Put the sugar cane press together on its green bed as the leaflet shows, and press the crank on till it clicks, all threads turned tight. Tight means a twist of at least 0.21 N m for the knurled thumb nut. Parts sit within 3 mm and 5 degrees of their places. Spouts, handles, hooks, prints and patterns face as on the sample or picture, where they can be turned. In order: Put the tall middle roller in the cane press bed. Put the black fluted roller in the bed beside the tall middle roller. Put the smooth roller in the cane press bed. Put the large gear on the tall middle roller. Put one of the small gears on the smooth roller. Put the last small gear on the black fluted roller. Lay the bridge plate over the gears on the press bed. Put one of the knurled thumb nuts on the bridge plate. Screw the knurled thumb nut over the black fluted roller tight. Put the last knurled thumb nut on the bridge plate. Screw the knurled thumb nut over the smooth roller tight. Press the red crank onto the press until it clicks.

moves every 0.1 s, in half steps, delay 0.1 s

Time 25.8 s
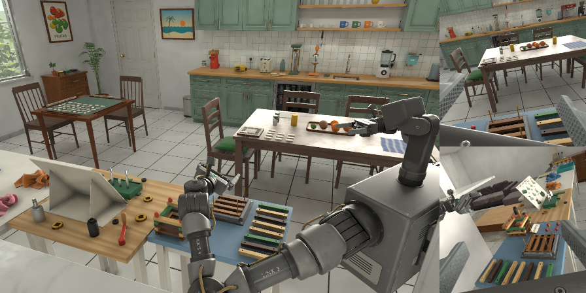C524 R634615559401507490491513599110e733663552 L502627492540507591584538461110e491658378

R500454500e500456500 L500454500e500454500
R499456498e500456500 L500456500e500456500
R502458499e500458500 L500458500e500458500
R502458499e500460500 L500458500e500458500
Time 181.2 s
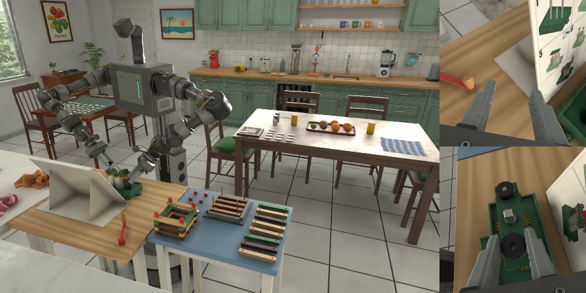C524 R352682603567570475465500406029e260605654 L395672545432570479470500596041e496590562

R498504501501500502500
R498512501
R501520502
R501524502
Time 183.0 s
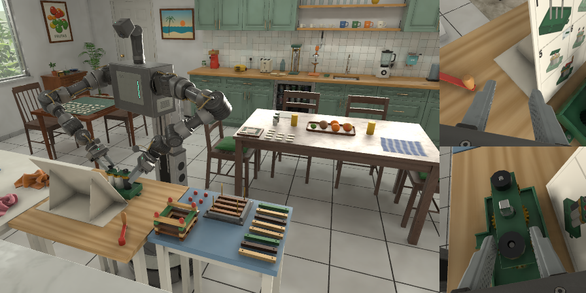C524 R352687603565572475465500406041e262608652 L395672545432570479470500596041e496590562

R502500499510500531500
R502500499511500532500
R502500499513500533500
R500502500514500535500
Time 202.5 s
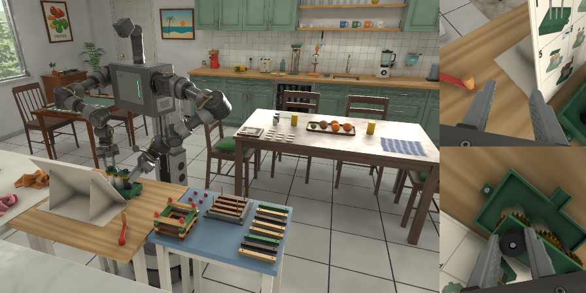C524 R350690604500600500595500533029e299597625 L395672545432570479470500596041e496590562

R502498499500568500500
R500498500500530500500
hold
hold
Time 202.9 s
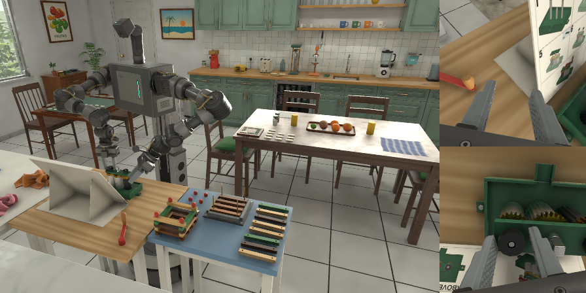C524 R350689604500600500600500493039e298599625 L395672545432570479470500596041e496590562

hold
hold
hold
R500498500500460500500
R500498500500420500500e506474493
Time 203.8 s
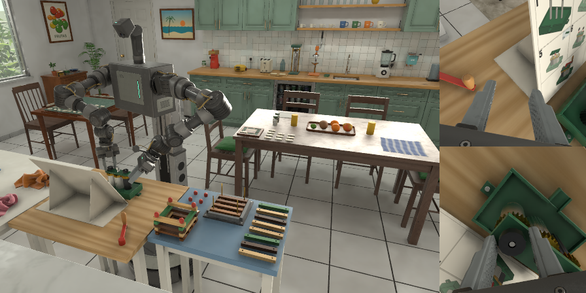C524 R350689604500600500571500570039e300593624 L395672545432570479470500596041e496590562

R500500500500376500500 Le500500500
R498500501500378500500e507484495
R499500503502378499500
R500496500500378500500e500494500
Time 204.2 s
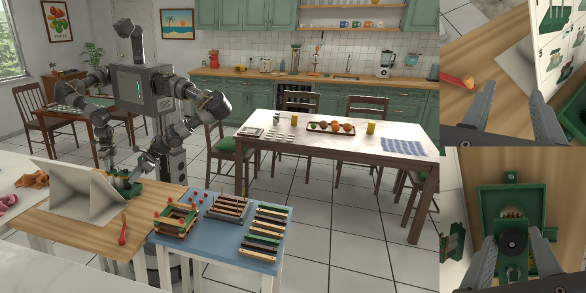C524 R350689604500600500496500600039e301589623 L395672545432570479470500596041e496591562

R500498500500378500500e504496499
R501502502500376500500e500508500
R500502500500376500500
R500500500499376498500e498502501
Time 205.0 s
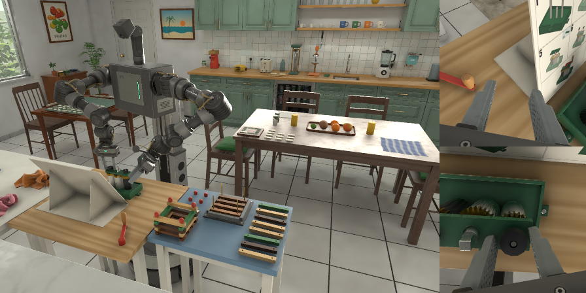C524 R350689604500600500401500485039e302589623 L395672545432570479470500596041e496590562

R500500500500378500500
R501502502500376500500e500504500
R500498500500378500500e500500500
R499500503502378499500e496508501
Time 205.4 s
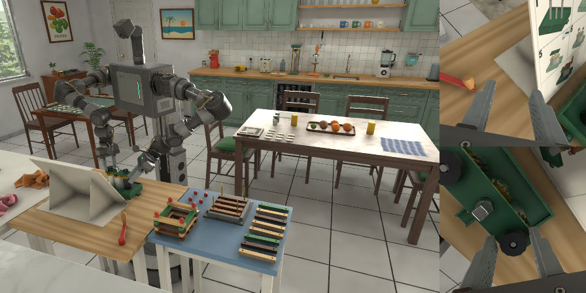C524 R351689604499600500444500417039e302589623 L395672545432570479470500596041e496590562

R498500501502378499500
R500500500499378498500e500494500
R500500500499376498500e500498500
R500500500500378500500
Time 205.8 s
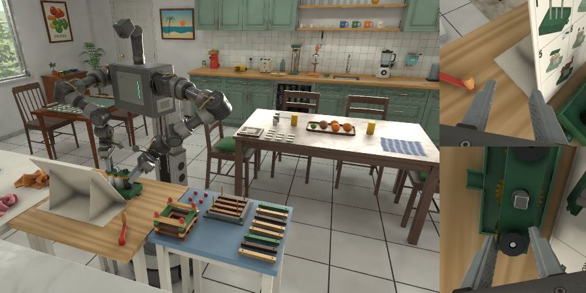C524 R350689604500600500523500403039e302588623 L395672545432570479470500595041e496590562

R498500501500384500500
R500498500500396500500
R500500500500432500500
hold
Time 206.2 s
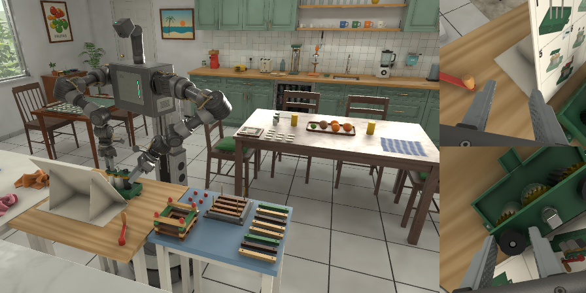C524 R350689604500600500579500439039e304584622 L395672545432570479470500596041e496590562

hold
R498498501500500500461
hold
hold
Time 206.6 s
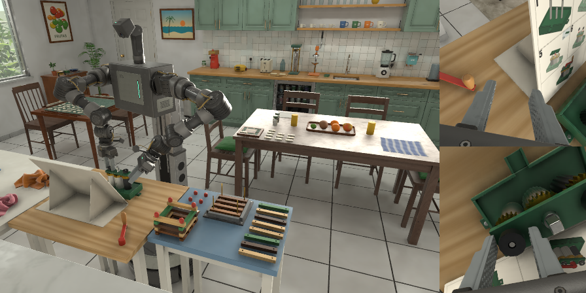C524 R350689604500600500581500441030e304584622 L395672545432570479470500596041e496590562

hold
R501500502500508500500
R501500502500540500500
R501500502500578500500
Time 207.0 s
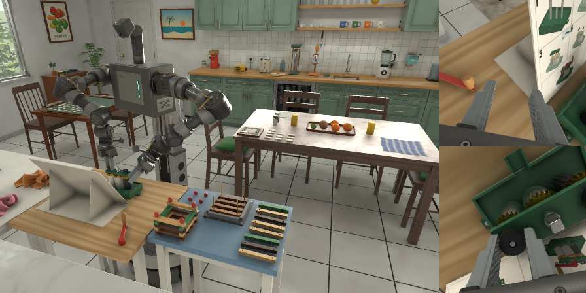C524 R350689604500600500575500434029e303585622 L395672545432570479470500596041e496590562

R501500502500606500500
R501500502500618500500
R501500502500624500500
R500500500500624500500
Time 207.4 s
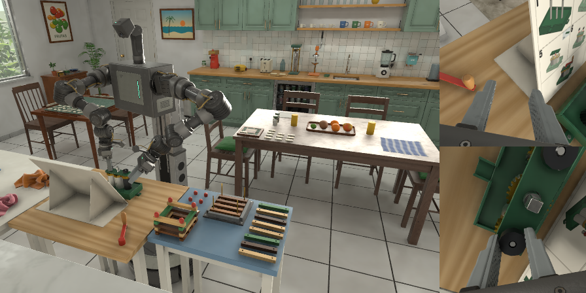C524 R350689604500600500508500400029e301591623 L395672545432570479470500596041e496590562

R500500500500622500500
R500500500500624500500
R501500502500624500500e495514504
R501500502500622500500
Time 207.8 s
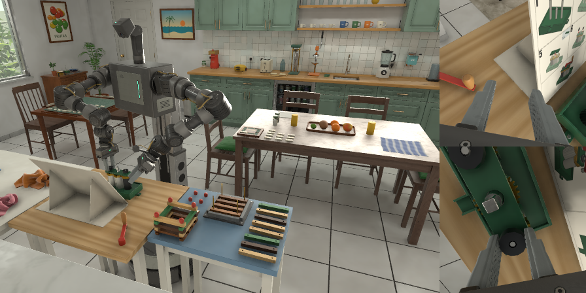C524 R350689604500600500432500427029e299596624 L395672545432570479470500596041e496590562

R501500502500624500500e500496500
R501500502500624500500e502500499
R501500502500624500500e505488496
R501500502500624500500
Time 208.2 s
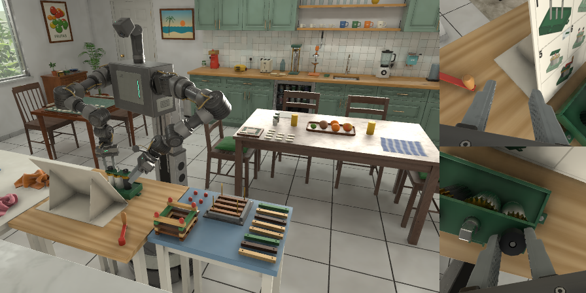C524 R350689604500600500400500502029e299596624 L395672545432570479470500596041e496590561

R501500502500622500500e500500500
R501500502500622500500e502500499
R501500502500624500500e502500499
R501500502500622500500e500502500
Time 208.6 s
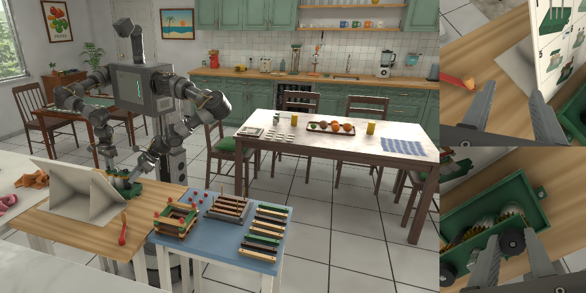C524 R350689604500600500434500575029e299596624 L395672545432570479470500596041e496590561

R501500502500622500500e502500499
R501500502500624500500e502496499
R501498502500624500500
R501498502500622500500e502500499
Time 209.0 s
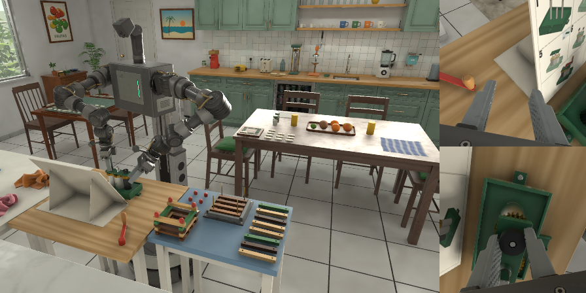C524 R350689604500600500511500599029e299596625 L395672545432570479470500596041e496589561

R501498502500624500500e500502500
R501498502500624500500e505492496
R501498502500624500500e500502500
R501498502500622500500
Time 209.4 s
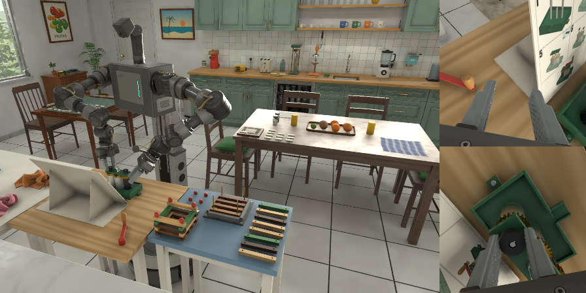C524 R350689604500600500581500558029e299596624 L395672545432570479470500596041e496590562

R501498502500616500500e502504499
R501498502500604500511e502498499
R501498502500568500500
R501498502500530500500
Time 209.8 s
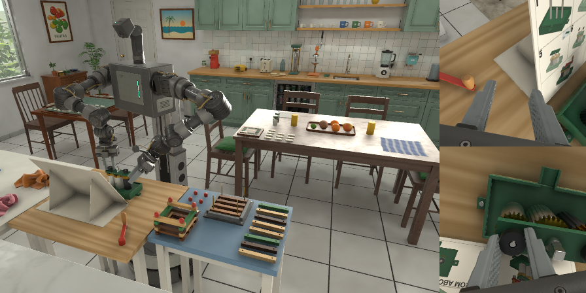C524 R351689604500600500600500495040e299597625 L395672545432570479470500596041e496589561

hold
hold
R499500498
hold
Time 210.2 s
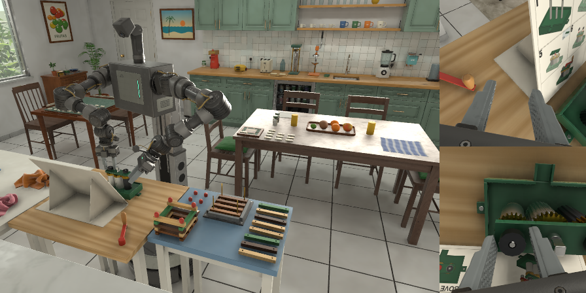C524 R350689604500600500600500492040e299597625 L395672545432570479470500596041e496590561

hold
hold
R500500500500460500500
R498500501500418500500e506474493
R498500501500390500500
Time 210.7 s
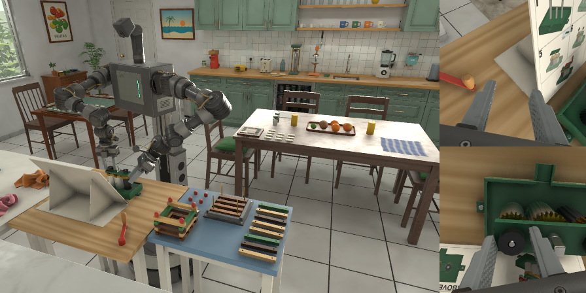C524 R350689604500600500600500508040e299595624 L395672545432570479470500596041e496590561

R501500502500382500500
R501498502500378500500e510470494
R500498500500378500500e510478494
R500498500500376500500e504490499
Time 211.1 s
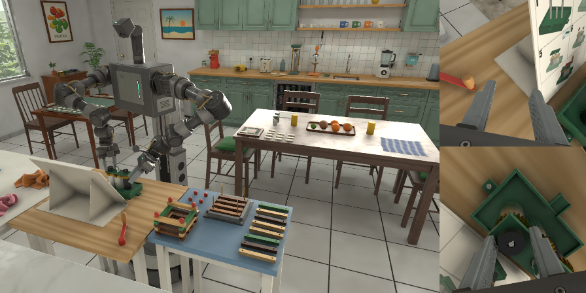C524 R350689604500600500563500577040e301589623 L395672545432570479470500596041e496590561

R500502500500378500500 Le501504502
R499500498500378500500e502496499
R498502501500378500500
R498498501500378500500e496502501
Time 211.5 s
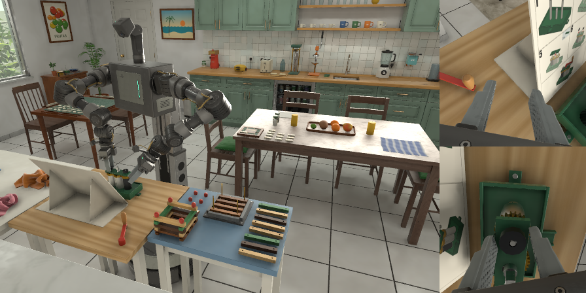C524 R351690604500600500485500599040e302589623 L395673545432570479470500596041e496590562

R498498501500378500500e498500501
R501500502500376500500e500508500
R500500500500376500500e504500499
R500500500500378500500e500504500
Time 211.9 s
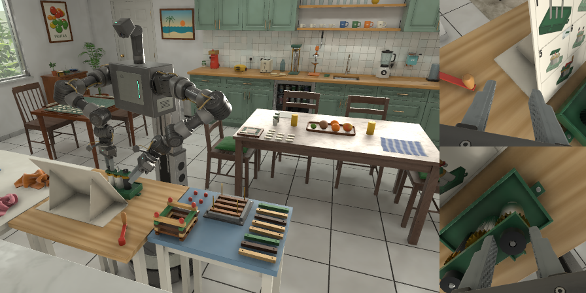C524 R350689604500600500417500556040e302589623 L395672545432570479470500596041e496590562

R500500500500376500500e502498499
R501500502500376500500e500504500
R500498500500376500500e502498499
R498500501500378500500e498504501
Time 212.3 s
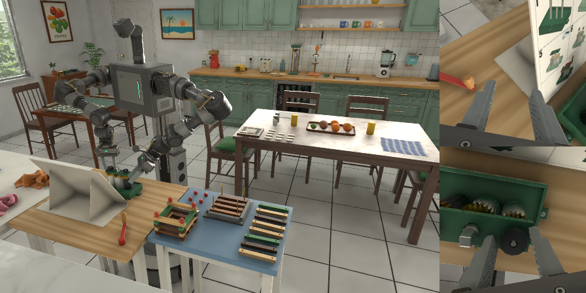C524 R351689604500600500403500476040e302589623 L395672545432570479470500596041e496590562

R500500500500378500500
R500500500502378499500e500504500
R500498500502376499500
R498500501499376498500e493508503
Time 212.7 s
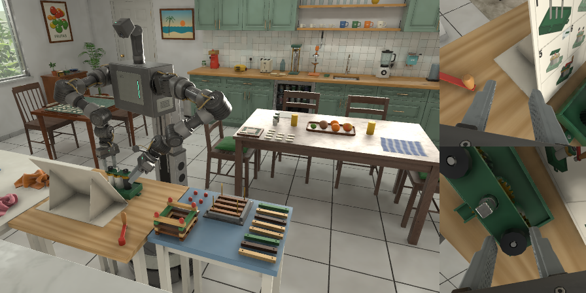C524 R351689604500600500452500412040e302589623 L395672545432570479470500596041e496590562

R500500500499376498500
R499502503500378500500e498506501
R500500500500378500500
R501500502500384500500
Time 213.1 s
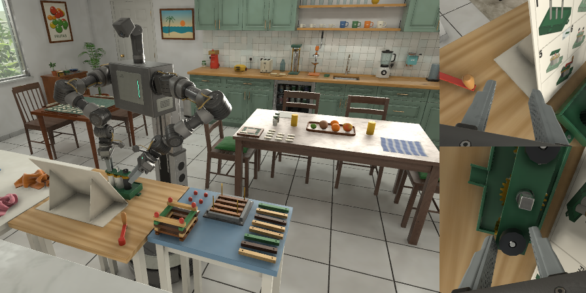C524 R350690604500600500534500406040e302589623 L395672545432570479470500596041e496591562

R500498500500396500500
R500500500500432500500
R500500500500470500500
hold
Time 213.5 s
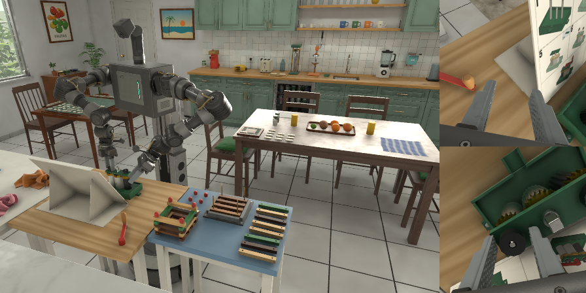C524 R351689604500600500580500441040e304585622 L395672545432570479470500596041e496590562

R498498501500500500460
hold
hold
hold
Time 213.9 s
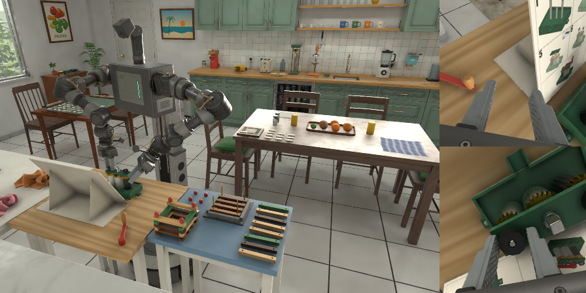C524 R350689604500600500581500441029e304585622 L395672545432570479470500596041e496590562

R501500502500504500500
R501500502500522500500
R501500502500548500500
R501500502500580500500
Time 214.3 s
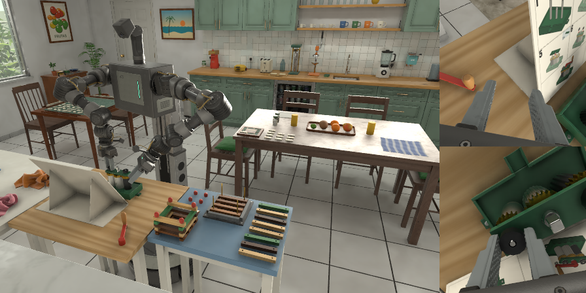C524 R350689604500600500575500434029e303586622 L395672545432570479470500596041e496590562

R501500502500606500500
R501500502500620500500
R501500502500624500500
R501500502500622500500
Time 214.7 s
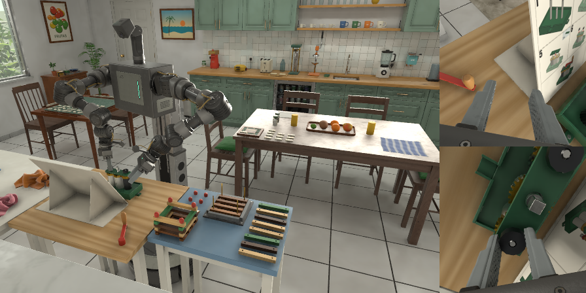C524 R350689604500600500514500401029e300592623 L395672545432570479470500596041e496590562

R501500502500624500500
R501500502500622500500e495514504
R500500500500622500500
R500500500500622500500e502500499
